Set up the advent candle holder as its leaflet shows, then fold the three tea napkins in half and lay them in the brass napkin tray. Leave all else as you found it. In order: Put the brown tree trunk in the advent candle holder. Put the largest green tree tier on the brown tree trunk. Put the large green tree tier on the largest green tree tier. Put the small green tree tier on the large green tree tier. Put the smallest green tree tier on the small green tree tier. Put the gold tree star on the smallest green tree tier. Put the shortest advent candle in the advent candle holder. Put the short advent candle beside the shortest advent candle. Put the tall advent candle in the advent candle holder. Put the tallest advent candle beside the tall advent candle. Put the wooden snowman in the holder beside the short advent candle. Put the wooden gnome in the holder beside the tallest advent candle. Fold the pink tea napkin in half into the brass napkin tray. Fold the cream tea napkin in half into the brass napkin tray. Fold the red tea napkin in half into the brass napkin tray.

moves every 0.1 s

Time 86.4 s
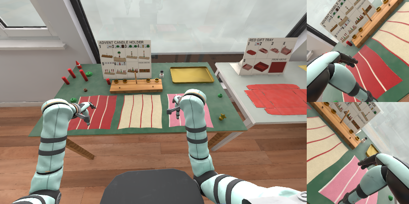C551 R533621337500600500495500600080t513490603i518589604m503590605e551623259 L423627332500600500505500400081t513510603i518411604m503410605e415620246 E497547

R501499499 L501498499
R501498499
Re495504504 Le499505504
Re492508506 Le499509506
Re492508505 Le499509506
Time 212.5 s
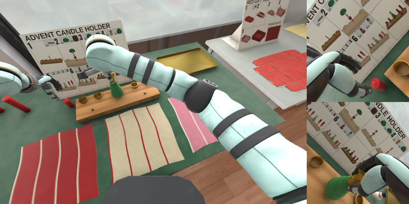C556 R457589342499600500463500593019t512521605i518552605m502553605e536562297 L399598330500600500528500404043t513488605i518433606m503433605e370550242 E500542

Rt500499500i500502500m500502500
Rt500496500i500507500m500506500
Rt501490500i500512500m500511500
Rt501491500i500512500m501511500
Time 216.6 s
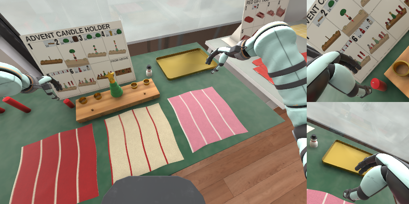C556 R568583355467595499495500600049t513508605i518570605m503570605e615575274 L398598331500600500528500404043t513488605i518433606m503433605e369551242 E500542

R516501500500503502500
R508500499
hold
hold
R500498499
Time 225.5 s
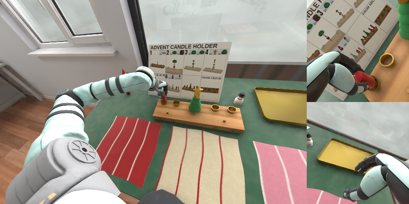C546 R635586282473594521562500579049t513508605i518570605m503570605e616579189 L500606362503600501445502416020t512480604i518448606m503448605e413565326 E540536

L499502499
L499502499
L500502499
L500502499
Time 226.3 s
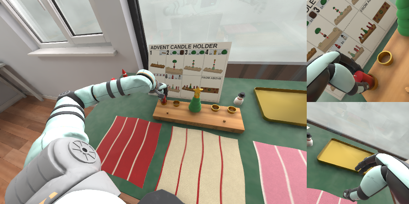C546 R635586282473594521562500579049t513508605i518570605m503570605e616579189 L500609362503600501445502416020t512480604i518448606m503448605e413567326 E540536

Lt503488497i499510497
L500499499
hold
hold
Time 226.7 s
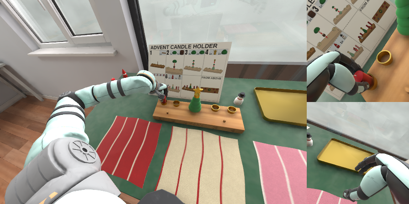C546 R635586282473594521562500579049t513508605i518570605m503570605e616579189 L500610362502600501445502416019t513480604i518448606m503448605e413568326 E540536

L499499499t501486497i499511496
L499500499t502482495i499514495m501505498
L499501499
L499501499
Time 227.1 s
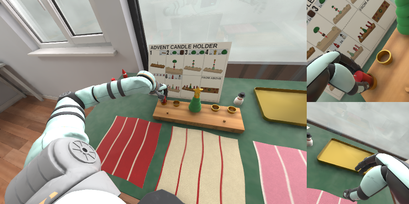C546 R635586282473594521562500579049t513508605i518570605m503570605e616579189 L500610362503600501445502416019t513480604i517448606m504448605e413568326 E540536

L499501499t502481494i500515494m500505498
L500502499t502479494i500516494m500506498
hold
Lt502478494
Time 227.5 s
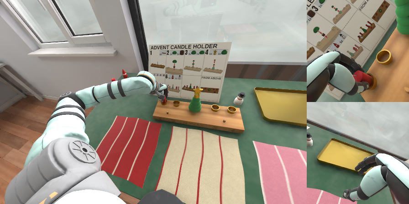C546 R635587282473594521562500579049t513508605i518570605m503570605e616579190 L501610362503600501445503416018t513479604i519449605m504448605e413568326 E540536

Lt503478493i498516494
hold
hold
L499500499
L499499499
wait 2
L499498499
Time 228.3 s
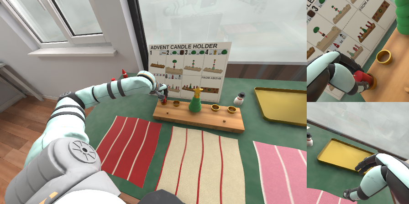C546 R635586282473594521562500579049t513508605i518570605m503570605e616579190 L500610362503600501445502416018t513479604i518448606m503448605e413568326 E540536

hold
Lt502482495i499515494m500505498
L499497499t502485496i499513495m500504498
hold
L500498499
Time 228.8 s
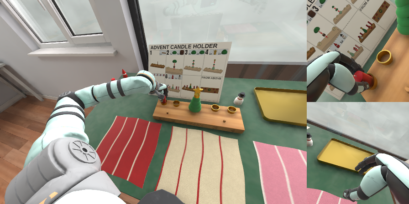C546 R635586282473594521562500579049t513508605i518570605m503570605e616579189 L500610362503600501445502416019t513480604i519448606m503448605e413568326 E540536

hold
hold
hold
L499497499
hold
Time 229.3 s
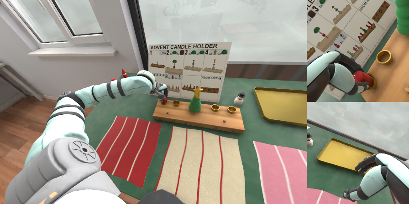C546 R635586282473594521562500579049t513508605i518570605m503570605e616579189 L500610362502600501445502416019t513480604i519449606m503448605e413568326 E540536

hold
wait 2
L500500499
L500501499
L499501499
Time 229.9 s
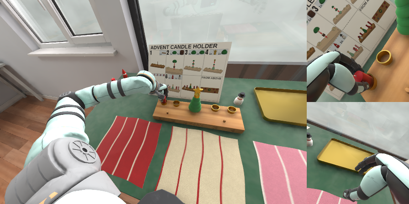C546 R635586282473594521562500579049t513508605i518570605m503570605e616579189 L500610362502600501445502416019t513480604i519449606m503448605e413568326 E540536

hold
Lt503483496i498513495
Lt503481495i498515495
Lt503479494i498516494m501505499
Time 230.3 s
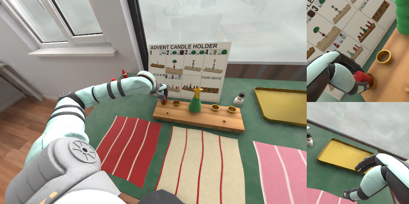C546 R635586282473594521562500579049t513508605i518570605m503570605e616579190 L500610362503600501445502416019t513480604i518448606m503448605e413568326 E540536

Lt503483495i499513495m500504498
Lt501494499i500505498m500502499
Lt500501500i501500500m500500499
Lt500502500i500499500m500499500
Lt500502500i500498500m500498500
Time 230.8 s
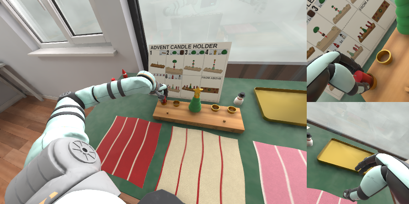C546 R635586282473594521562500579049t513508605i518570605m503570605e616579190 L500610362502600501445502416022t513481605i518446606m503447605e413568326 E540536

Lt500502500i500498500m500497500
Lt500505500i500493500m500492500
Lt500509500i500487499m500487500
Lt500506500i500489499
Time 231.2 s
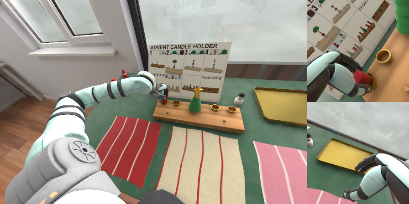C546 R635586282473594521562500579049t513508605i518570605m503570605e616579189 L500611362502600501445502416038t512487605i518437605m503437605e413568326 E540536

Lt500503500
Li500498500m500498500
Lt500499500
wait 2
L500492500
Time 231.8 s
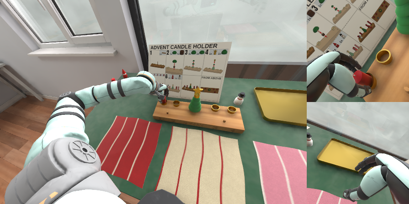C546 R635586282473594521562500579049t513508605i518570605m503570605e616579189 L500610362502600501445502416042t512488604i518433605m503433605e413568326 E540536

L500485500
L499478499
L497472499
L490469501500498500500
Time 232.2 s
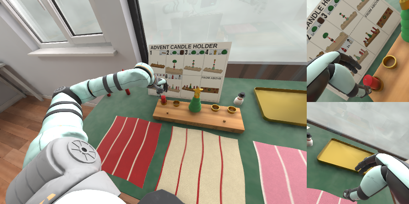C546 R635586282473594521562500579049t513508605i518570605m503570605e616579189 L500602362502600501446502416042t512488605i518433605m503433605e412562327 E540536

L480470504500496500500
L468481507500495500500e481471487
L459492509500494501500e476469481
Re499502504 L457496510499493501500e479469478
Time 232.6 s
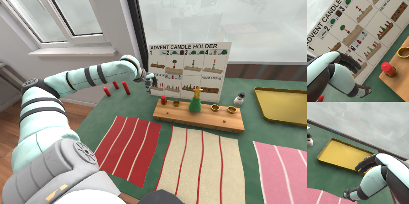C546 R635587282473594521562500579049t513508605i518570605m503570605e616580190 L485594367502600501453502412042t512488605i518433605m503433605e404548321 E540536

L458497510499493501500e479491479
L459499509500494501500
L457497510500493501500
L456497510500493501500
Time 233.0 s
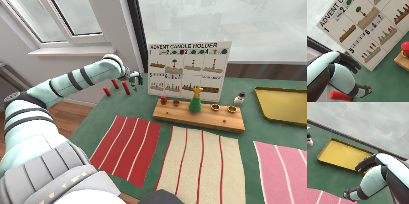C546 R635586282473594521561500579049t513508605i518570605m503570605e616579190 L469592370502600501461501408042t512488605i518433605m503433605e394551311 E540536

L456497510500493501500
L457498510500492502500
L459499511499492502500
L459499513499493501500
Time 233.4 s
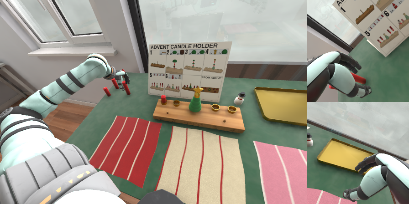C546 R635586282473594521562500579049t513508605i518570605m503570605e616579190 L448592377501600500473500404042t512488605i518433605m503433605e388559304 E540536

L459500515500493501500
L459500516500492501500
L460500517500492501500
L462501518500492501500
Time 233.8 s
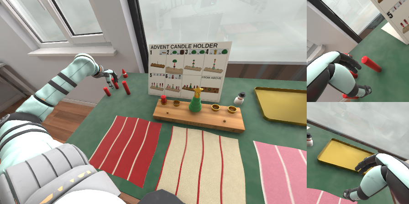C546 R635586282473594521562500579049t513508605i518570605m503570605e616579190 L430592385501600500484500401042t512488605i518433605m503433605e387562300 E540536

L463501520500492501500
L463501522500492501500
L464502523501491501500
L465503523501491501500
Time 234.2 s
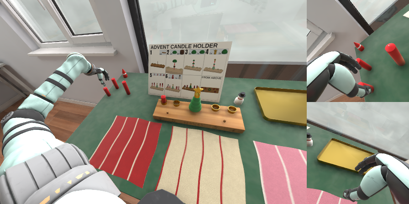C546 R635586282473594521562500579049t513508605i518570605m503570605e616579190 L413593395500600500497500400042t512488605i518433605m503433605e388562302 E540536

L466505522500492501500
L473510517501494501500
L482516512
L490517507
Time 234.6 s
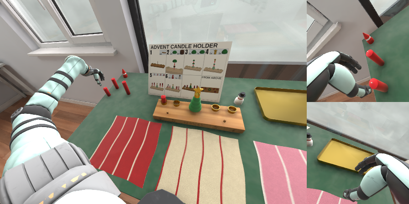C546 R635586282473594521562500579049t513508605i518570605m503570605e616579190 L403599403500600500503500400042t512488605i518433605m503433605e391562307 E540536

L495513503500499500500
L498507500
L500501499
hold
hold
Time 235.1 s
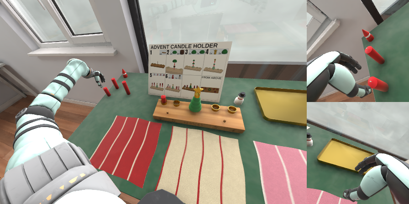C546 R635586282473594521562500579049t513508605i518570605m503570605e616579190 L402602403500600500504500400042t512488605i518433605m503433605e392564307 E540536

hold
L501500498
L502503497
L502506496500501500500
L502509496
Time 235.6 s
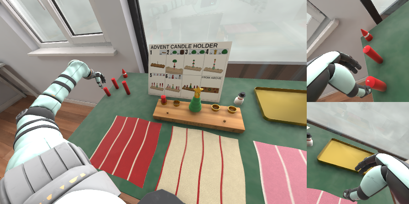C546 R635586282473594521562500579049t513508605i518570605m503570605e616579190 L402604403500600500504500400042t512488605i518433605m503433605e392566307 E540536

L502513496
L501515497
L501513498
L500511498
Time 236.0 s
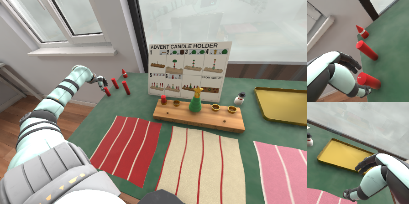C546 R635586282473594521562500579049t513508605i518570605m503570605e616579190 L403611402500600500503500400042t512488605i518433605m503433605e392569306 E540536

L500507498
L500504498
hold
L500499499
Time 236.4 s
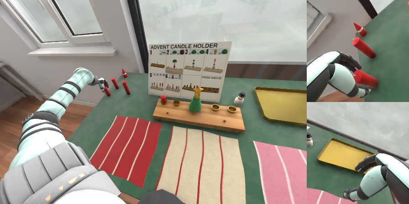C546 R635586282473594521562500579049t513508605i518570605m503570605e616579190 L403614402500600500503500400042t512488605i518433605m503433605e392570306 E540536

Lt500497500i500503500m500503500
Lt500495500i500505500m500505500
hold
Lt500495500i500505500m500505500
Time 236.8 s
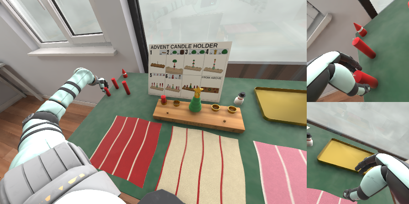C546 R635586282473594521562500579049t513508605i518570605m503570605e616579190 L403614402500600500503500400034t512484605i518438605m503438605e392571306 E540536

Lt500496500i500505500m500505500
Lt500496500i500505500m500505500
Lt500496500i500505500m500505500
Lt500496500i500505500m500505500
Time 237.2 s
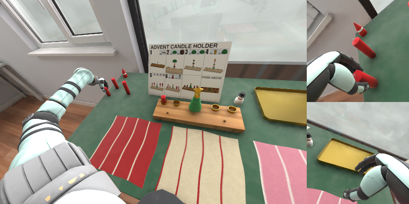C546 R635586282473594521562500579049t513508605i518570605m503570605e616579190 L403614402500600500503500400023t513480605i518443605m503444605e392571306 E540536

Lt500495500i500505500m500505500
Lt500500499i500503500m500505500
Lt500496499m500500499
Lt501490498i499505499m500501499
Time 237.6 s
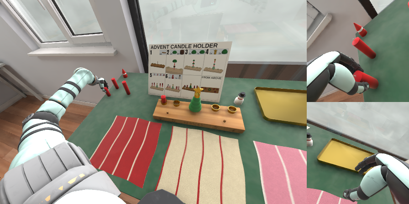C546 R635586282473594521562500579049t513508605i518570605m503570605e616579190 L403614402500600500503500400021t513480604i518446606m503446605e392571306 E540536

Lt501484496i499507497m501502498
Li499508497m501504498
Lt501486496i500510497m500506498
hold
hold
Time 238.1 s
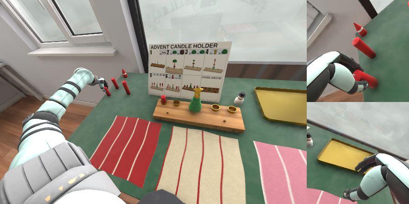C546 R635586282473594521562500579049t513508605i518570605m503570605e616579190 L403614402500600500503500400019t513477604i518446605m503446605e392571306 E540536

hold
Le503506501
Le507517501
Le512526502
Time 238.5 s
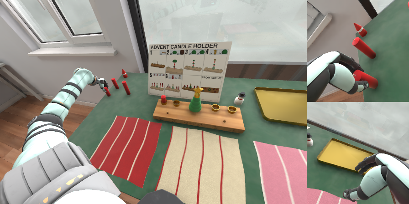C546 R635586282473594521562500579049t513508605i518570605m503570605e616579190 L403614402500600500503500400019t513477604i518446605m503446605e394574306 E540536

L500498499e516529504
Le518527505
hold
hold
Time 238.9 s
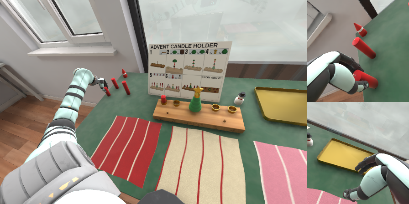C546 R635586282473594521562500579049t513508605i518570605m503570605e616579190 L403614402500600500503500400019t513477604i518446605m503446605e399584307 E540536

hold
L500496498
L500494499
L501491498
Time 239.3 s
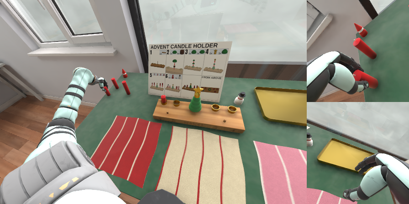C546 R635586282473594521562500579049t513508605i518570605m503570605e616579190 L403613402500600500503500400019t513477604i518446605m503446605e399584307 E540536

L501487497
L501478496
L504470494
L513468488500503500500
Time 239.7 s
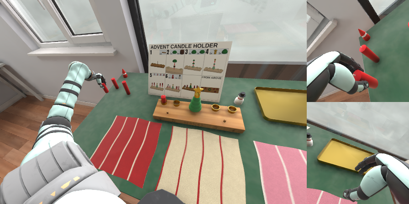C546 R635586282473594521562500579049t513508605i518570605m503570605e616579190 L405603400500600500503500400019t513477604i518446605m503446605e397580307 E540536

L523469481500506500500e494496495
L530475477500508500500
L535482474500509500500
L537486473500510499500
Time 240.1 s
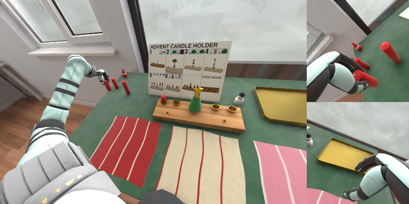C546 R635586282473594521562500579049t513508605i518570605m503570605e616579190 L418593390499600501490501400019t513477604i518446605m503446605e394579303 E540536

L537487474499510499500
L538488476499509499500
L540490477499509499500e500495502
L541491478499509499500e501493505
